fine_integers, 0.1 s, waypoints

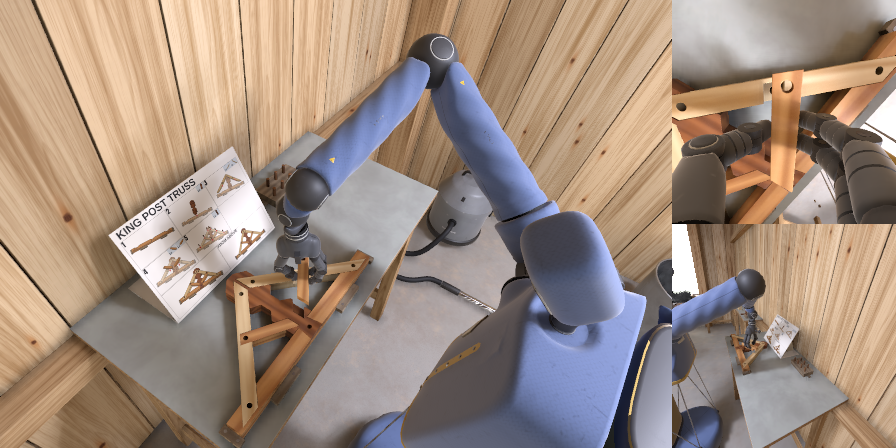R 589 28 93, -8 -9 -99, -75 -65 12, 23, tips 0 -23 175, 15 22 178, -15 23 178. Base. Camera 191 523 1024, 36 -56 -74, -78 -62 10
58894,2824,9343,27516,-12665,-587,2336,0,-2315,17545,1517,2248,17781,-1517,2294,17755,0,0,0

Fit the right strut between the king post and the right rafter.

58241,4339,8471,27547,-12612,-695,874,0,595,16149,1517,-150,16783,-1517,-103,16853,-1,60,4
